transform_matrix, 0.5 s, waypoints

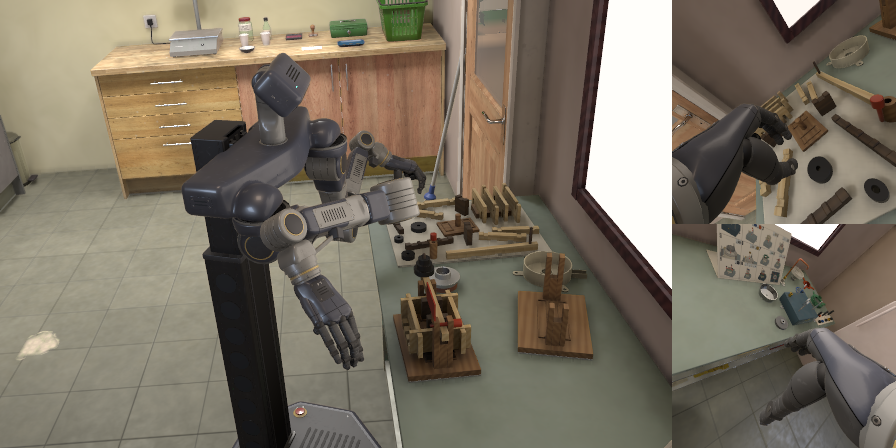R 321 -440 1119, 0 0 -100, 85 -53 0, 96, tips 15 -12 123, 21 106 124, 4 106 125, -13 107 122, -28 104 102. L 241 593 938, 26 3 -97, -93 -27 -25, 29, tips 15 -25 124, 24 -68 125, 6 -69 125, -10 -41 66, -22 -39 60. Base. Camera 676 -1363 1908, -30 83 -48, 95 31 -7
right matrix: 0.530 0.848 0.004 0.321 0.848 -0.530 -0.001 -0.440 0.001 0.004 -1.000 1.119; gripper: 0.096; thumb: 0.015 -0.012 0.123; index: 0.021 0.106 0.124; middle: 0.004 0.106 0.125; ring: -0.013 0.107 0.122; little: -0.028 0.104 0.102
left matrix: 0.266 -0.929 0.255 0.241 -0.963 -0.267 0.033 0.593 0.038 -0.255 -0.966 0.938; gripper: 0.029; thumb: 0.015 -0.025 0.124; index: 0.024 -0.068 0.125; middle: 0.006 -0.069 0.125; ring: -0.010 -0.041 0.066; little: -0.022 -0.039 0.060
base: 0.000 0.000 0.000

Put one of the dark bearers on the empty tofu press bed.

right matrix: 0.530 0.848 0.005 0.322 0.848 -0.530 -0.001 -0.440 0.002 0.005 -1.000 1.119
left matrix: 0.489 -0.873 0.001 0.161 -0.873 -0.489 0.000 0.638 0.001 -0.001 -1.000 0.846; thumb: 0.015 -0.024 0.124; index: 0.024 -0.069 0.125; middle: 0.006 -0.068 0.125; little: -0.021 -0.038 0.060
